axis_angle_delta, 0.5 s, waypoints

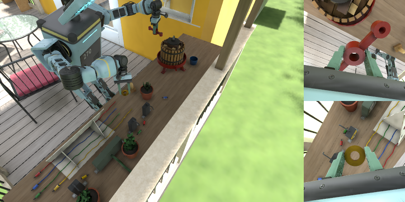R 460 -216 319, 20 -35 -92, -87 -49 0, 47. L 434 465 387, 0 -1 -100, 0 -100 1, 46. Base. Camera 885 -867 1168, -21 59 -78, 94 34 0

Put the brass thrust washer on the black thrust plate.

right position: 0.0 0.0 0.0; gripper: 3.7
left position: 0.0 0.0 0.2; gripper: 3.6
base: -1.1 8.5 -2.1
